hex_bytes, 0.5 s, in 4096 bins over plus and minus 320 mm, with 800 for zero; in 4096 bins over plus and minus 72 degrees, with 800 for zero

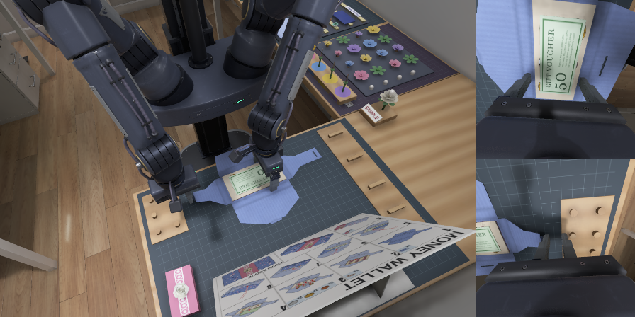R -191 659 317, 0 100 0, -92 0 -39, 24. L 34 681 412, -1 100 0, -39 0 92, 99. Base. Camera 694, -5 82 56, 100 7 0

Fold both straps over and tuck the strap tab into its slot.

7FA79A7BD800800800C89800800800800800800185800800800
